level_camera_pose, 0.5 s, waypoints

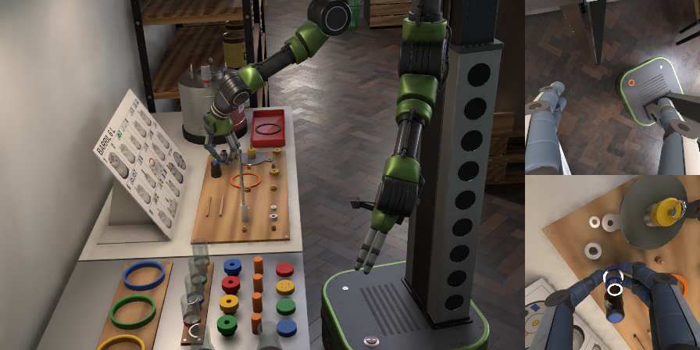R -168 829 1681, 7 100 -2, 93 -7 -35, 17, tips 0 -19 145, 12 16 146, -12 15 147. L 207 856 1218, -26 94 22, 36 -12 93, 126, tips 0 75 145, 12 -74 147, -12 -74 147. Base. Camera 868, -3 47 88, 100 6 0
R458707670507600498593493465017t500500500i500500500m500500500 L552714554474594522536488593126t500500500i500500500m500500500 B500500500

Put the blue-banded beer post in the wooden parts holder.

R458710670506600497593493465002t500513495i500490497m500489496 L552714554474594522536489592126
